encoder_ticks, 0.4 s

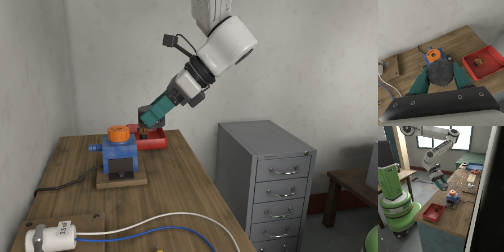R joints -32 83 123 134 -12 -80 75, 710 -150 907, 71 -21 -68, -28 -96 0, 56. Torso joints 486. Camera 789 489 1100, -23 -92 -32, -97 24 2
1679,2996,3451,3578,1907,1140,2902,56,486

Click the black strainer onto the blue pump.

1686,3026,3403,3468,1833,1220,2926,46,486
